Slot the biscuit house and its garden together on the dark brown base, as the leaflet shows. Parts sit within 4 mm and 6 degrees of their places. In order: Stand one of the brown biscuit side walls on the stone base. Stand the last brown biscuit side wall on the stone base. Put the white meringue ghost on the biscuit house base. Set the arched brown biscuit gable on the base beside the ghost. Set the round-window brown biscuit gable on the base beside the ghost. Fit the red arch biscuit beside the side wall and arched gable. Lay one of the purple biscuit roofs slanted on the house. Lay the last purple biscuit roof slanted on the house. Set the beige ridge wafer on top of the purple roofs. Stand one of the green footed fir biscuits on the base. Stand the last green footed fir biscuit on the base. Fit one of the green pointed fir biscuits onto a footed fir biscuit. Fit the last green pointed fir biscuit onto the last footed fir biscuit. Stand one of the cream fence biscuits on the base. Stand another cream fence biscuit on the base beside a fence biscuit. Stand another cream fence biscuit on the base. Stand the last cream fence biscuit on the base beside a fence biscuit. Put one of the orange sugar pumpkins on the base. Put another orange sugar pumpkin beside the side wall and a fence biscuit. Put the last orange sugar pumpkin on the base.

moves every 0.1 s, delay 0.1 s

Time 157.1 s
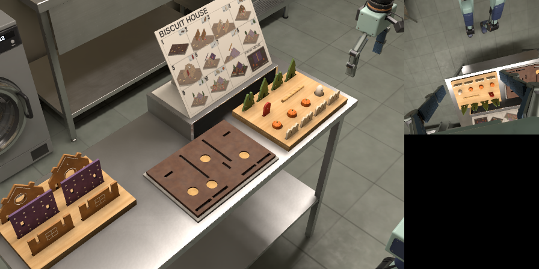C544 R617715545500600500431500427138e641625463

hold
B501501500
B504505500
B508509499
B511514499
B515518499
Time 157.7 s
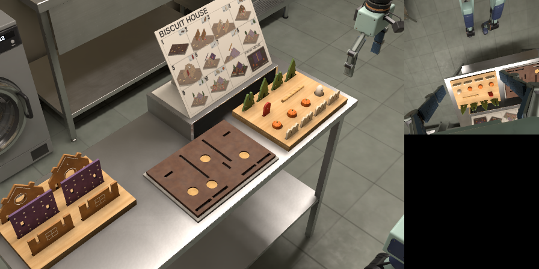C544 R615715545500600500431500427138e638625462

B518522498
B521526498
B524529498
B527532498
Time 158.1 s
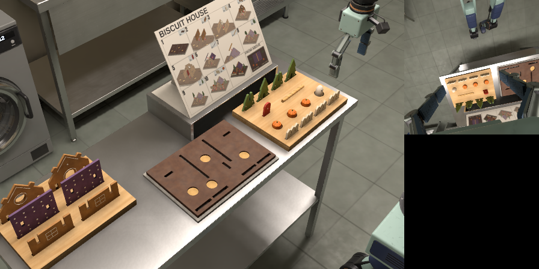C544 R603715544500600500431500428138e627625461

B528534497
B529535497
B530536497
B530537497
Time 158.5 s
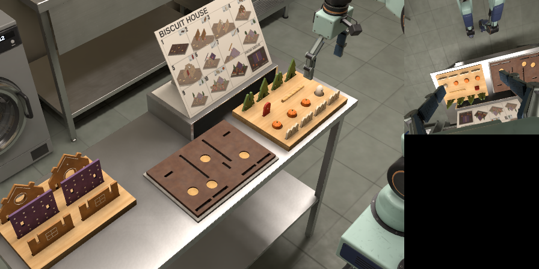C544 R585715542500600500430500428138e608625458

B530537497
B530536497
B529535497
B527533498
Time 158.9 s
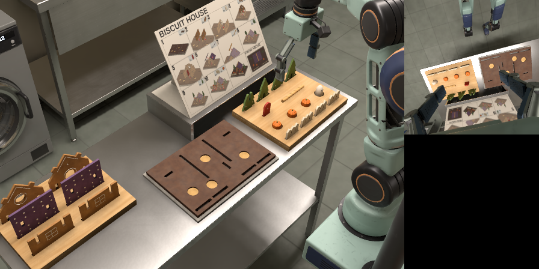C544 R567715540500600500430500429138e587625456

B526531498
B524528498
B521525498
B517522498
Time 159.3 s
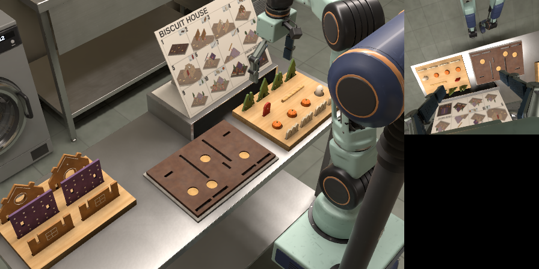C544 R548715538500600500429500429138e569625454

B514518499
B511513499
B508509499
hold
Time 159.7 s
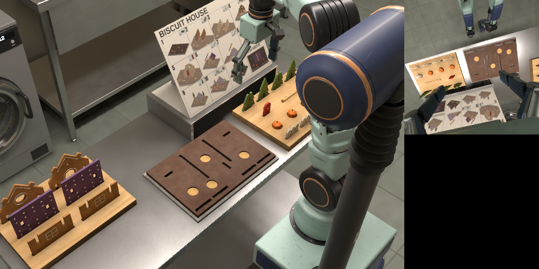C544 R538715537500600500429500430138e559625453

hold
hold
hold
hold
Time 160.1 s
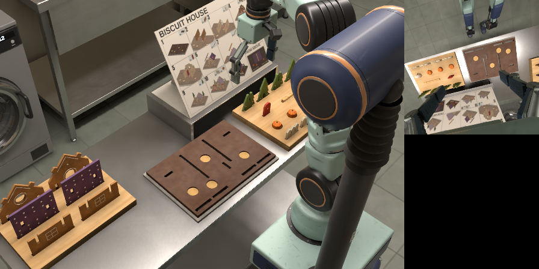C544 R537715537500600500429500430138e558625453

R494503502
R486507504500501500460
R473513507500505500460
R461519509500509500460
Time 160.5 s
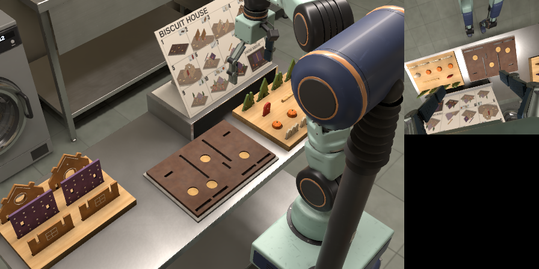C544 R534716538500600500428500430137e556625455

R454522508500513500460
R451523506500516500460
R450522501500518501460
R449522497501519501460
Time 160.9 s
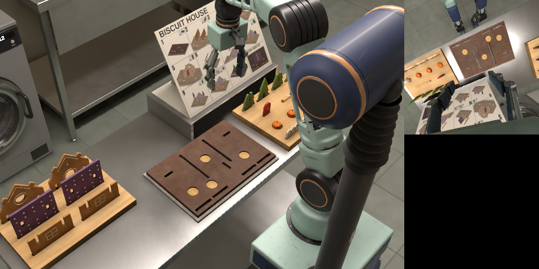C544 R515725541501600499417500445086e546630462

R450521492501518501460
R451520488500518501469
R451519483500519501500
R453518479500518500500
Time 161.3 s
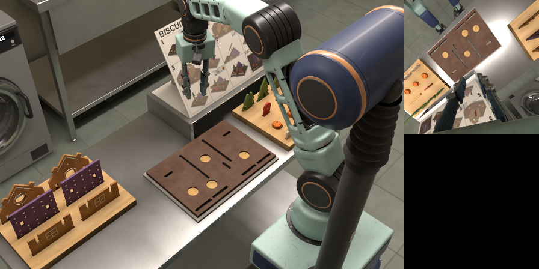C544 R493735538500600499404500471028e534636465

R455516474500518500500
R457515471500519501500
R459513467500519501500
R462511464500518501500e480506480
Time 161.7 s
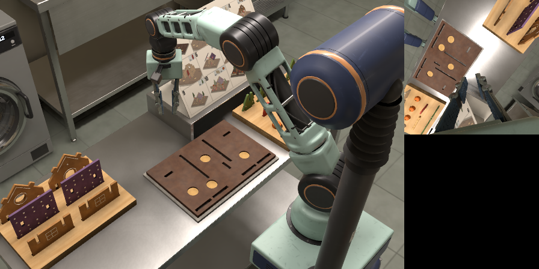C544 R473742526500600499400500499026e523640461

R463511462500518500500e481506478
R464510460500518500500
R465510460500518500500
R465510459500519501500
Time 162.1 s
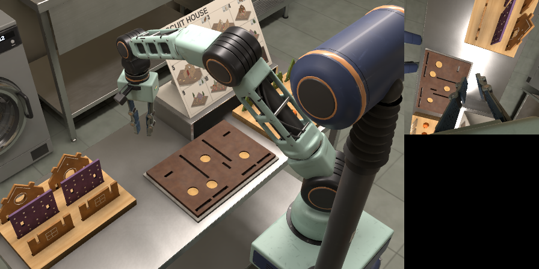C544 R457747510500600500403501526026e515643452

R466510459500519501500
R465509459500519500500
R465511459500518500500
R467514461500517500500
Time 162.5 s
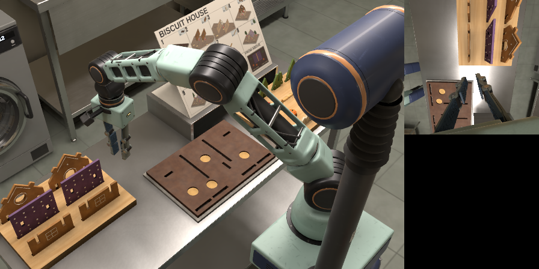C544 R442751491500600500415500553026e508648443

R471519466500515501500
R475523472499511501500
R485522483
R493518492500502500500
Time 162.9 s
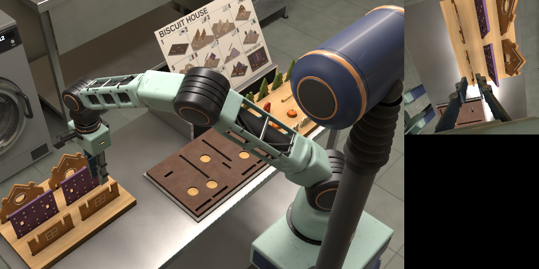C544 R429759476500600500428500570026e500655436

R499511498
R500505500500500501500
R501502501
hold
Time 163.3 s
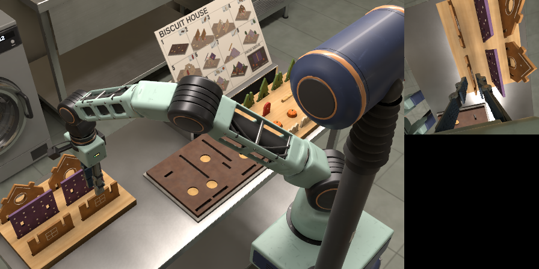C544 R427765474500600500430500571026e498658435

R500500500
hold
hold
R501508500
R502516499
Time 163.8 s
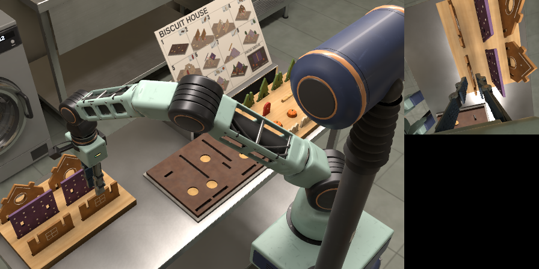C544 R427765474500600500430500571026e498658435

R501520499501500499500
R500520500
R500514500
R500507500
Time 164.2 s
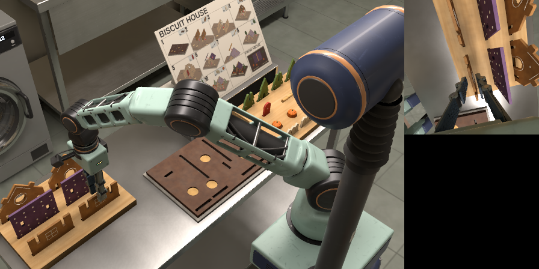C544 R428773474501600501430500571026e496661435

R500502500
hold
R500500500500500500482
hold
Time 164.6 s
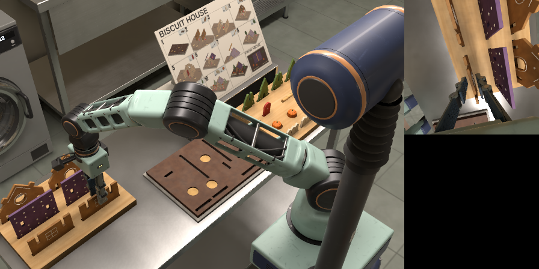C544 R428775474501600501430500571026e495662435

hold
hold
hold
hold
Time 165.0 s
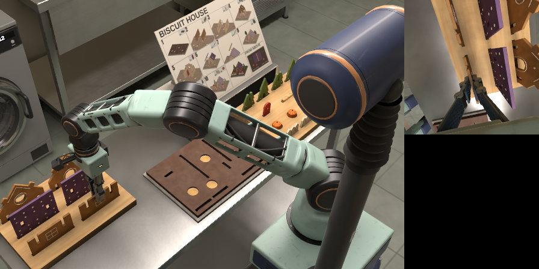C544 R428775474501600501430500571007e495662435

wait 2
R500495500
R501490501
R502482502500499501500
R506476503500498500500
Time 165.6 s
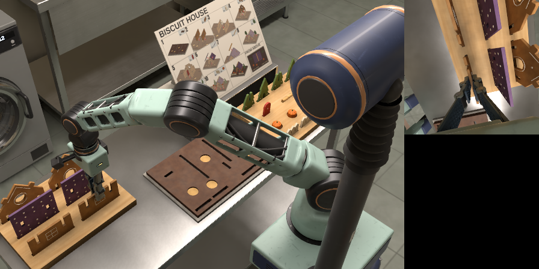C544 R428772474501600501430500571007e496661435

R516476510500493500500
R527482518500488500500
R533490522499484500500e518481509
R534496522500482499500e516484511
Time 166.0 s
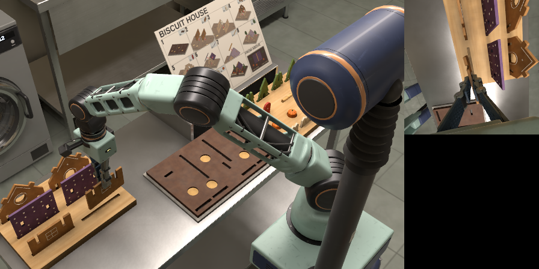C544 R435763479500600501423499563007e502653437

R535499523500481499500e517484514
R535499524500481500500
R535500524500481500500
R534500523500481499500
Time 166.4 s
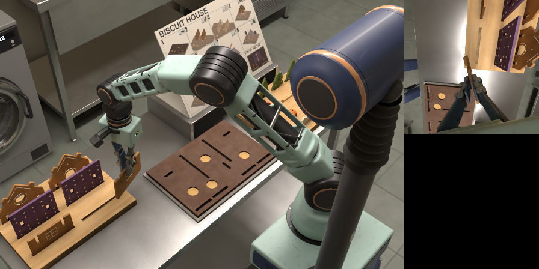C544 R450762489500600501408499539007e510645443

R535499523500481499500
R535499524500481500500
R535499523500481500500
R535500524500481499500
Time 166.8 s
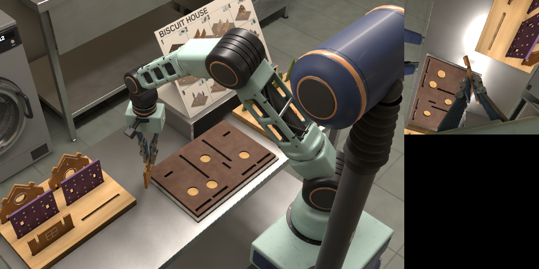C544 R465762499499600501401499511007e518640450

R535500524500481499500
R535500524500481500500
R535499523500481500500
R535499523500481499500
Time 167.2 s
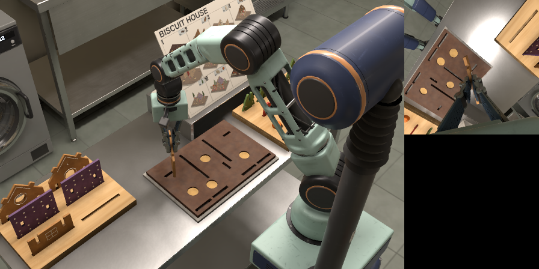C544 R480762510499600500402499482007e526637456

R534500524501481499500
R535500524501481500500
R535501523500481500500
R534504523500481500500
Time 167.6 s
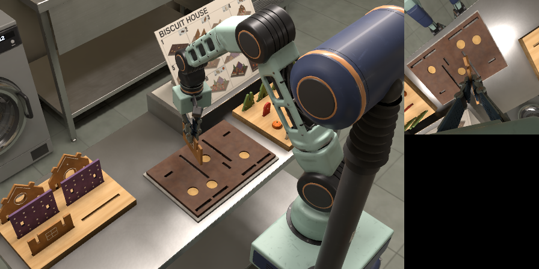C544 R496762521500600501411500454007e533635463

R533510522500483500500
R529516520500486499500
R519517513500492499500
R508516506500497500500
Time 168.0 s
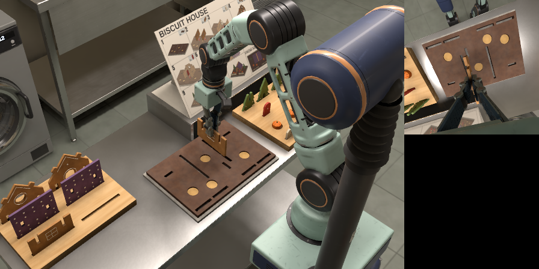C544 R510766530500600500425500433007e538636471

R503510501501499500500
R501506500
hold
hold
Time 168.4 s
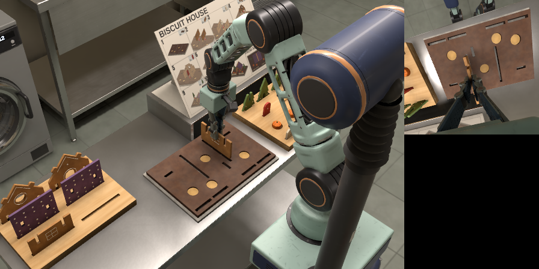C544 R512771532500600500428500431007e537638474

hold
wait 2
R500501499
R501502498
R502503499
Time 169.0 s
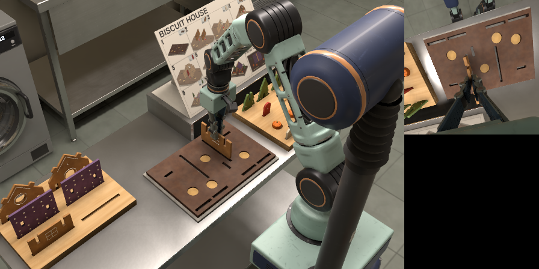C544 R512771532500600501428500431007e537638474

R501504500
R500504500
R500504500
R500504500
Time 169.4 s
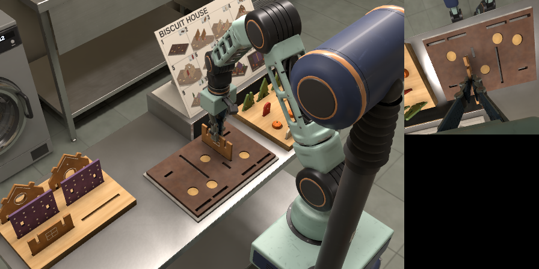C544 R513773531500600501428500431007e537639474

R500504500
R500505500
R500505500
R500504500
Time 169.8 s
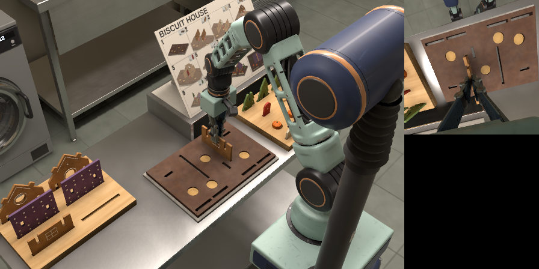C544 R513775531500600501427500431007e536640475

R500502500
R500501500
hold
hold
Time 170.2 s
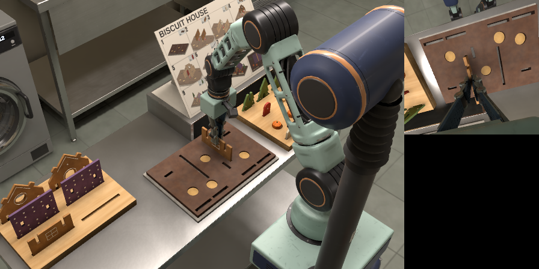C544 R513776531500600501427500431007e536640476

R500500500500500500510
hold
hold
hold
hold
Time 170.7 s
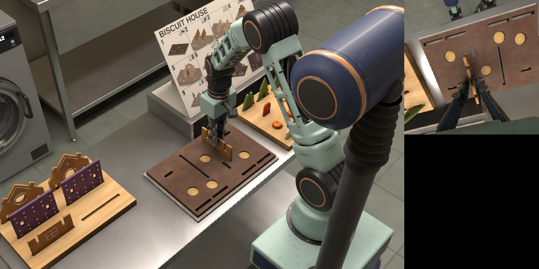C544 R513776531500600501427500431017e536640476

hold
R500496500
R500491500
R499483499
R497477497500501500509
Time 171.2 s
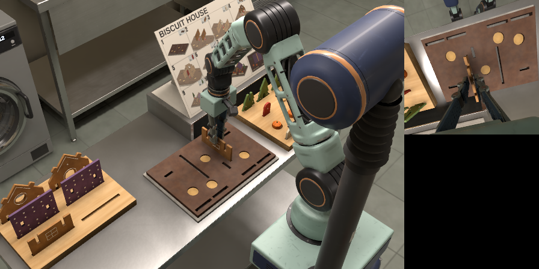C544 R513773531500600501427500431017e537639475

R488475491500503500500
R478478483499506500500
R468486476499511500500
R461492471500515500500
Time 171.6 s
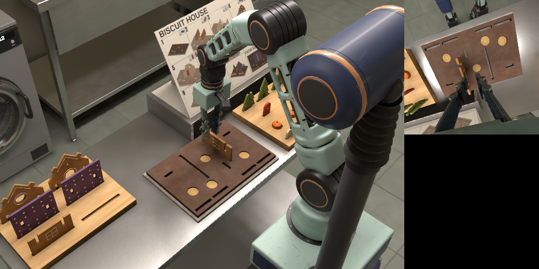C544 R506763526499600500423500437026e538635468

R458496469500516499500
R458498469499517500500
R458499469499517500500e480504481
R459498469500517500500
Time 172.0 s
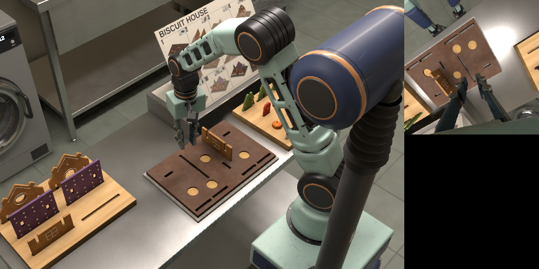C544 R488762512500600500409500458026e531635460

R458498468500517501500
R459498469500518501500
R459498469499518500500
R458498469499517500500
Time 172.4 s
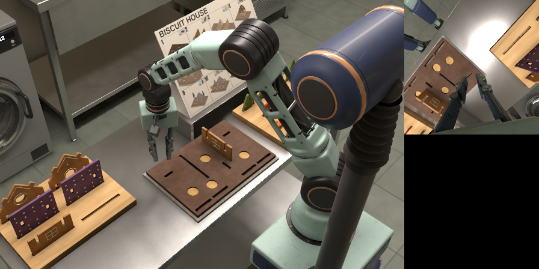C544 R469760498500600501401500483026e523637451

R458498469500517500500
R458498469500517501500
R458498469500517501500
R458498469500518500500
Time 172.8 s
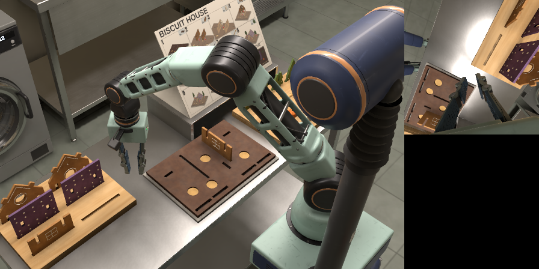C544 R451760484500600500400500509026e515642444

R458498469500517500500
R458498469500517501500
R458498470500517501500
R458498470500517501500
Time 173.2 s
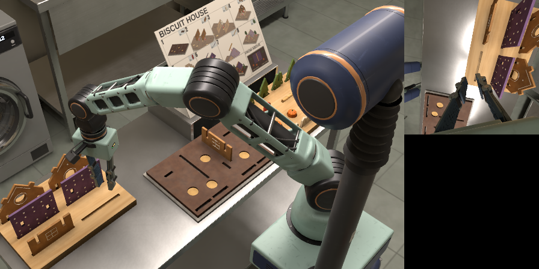C544 R433759471501600501406500535026e505649436

R458498469500518501500
R459498469500517501500
R458500469500517501500
R458504471500516501500
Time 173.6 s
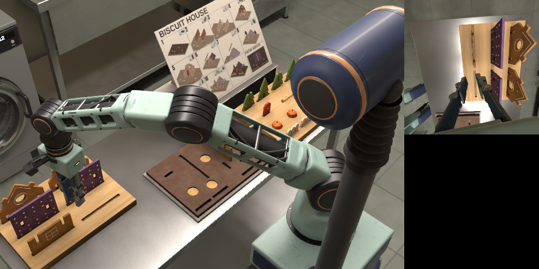C544 R414758457501600501418500558026e496661430

R464511475500513501500
R471517480499508501500
R483517489499504501500
R493514496
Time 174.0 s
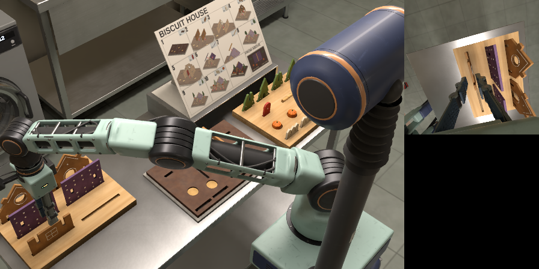C544 R400763446501600501429500570026e487679429

R498508500
R500505500
hold
hold
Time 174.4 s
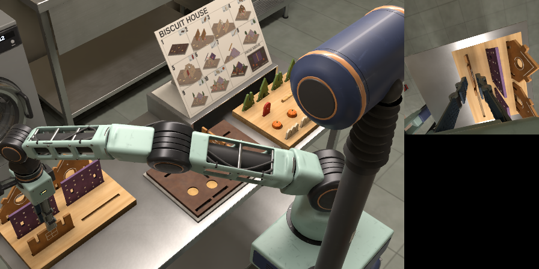C544 R400767445500600501430500571026e485683430

hold
hold
hold
R500506500
R500513500501500499500
